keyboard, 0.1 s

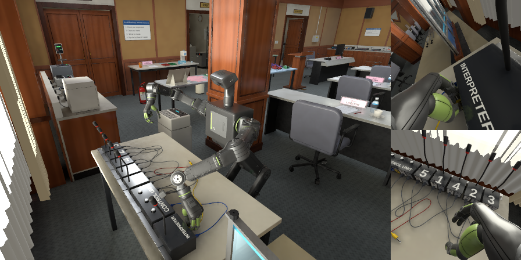R -280 564 1464, 49 87 -10, -77 37 -52, 44, tips 15 17 124, 24 76 125, 7 77 125, -10 41 66, -21 39 60. L -24 799 745, -3 100 -3, -67 0 74, 5, tips 15 -37 124, 24 -57 126, 7 -55 125, -10 -43 56, -22 -42 51. Base. Camera 1642, 0 40 91, 100 0 0

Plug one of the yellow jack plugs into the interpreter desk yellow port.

L> x5
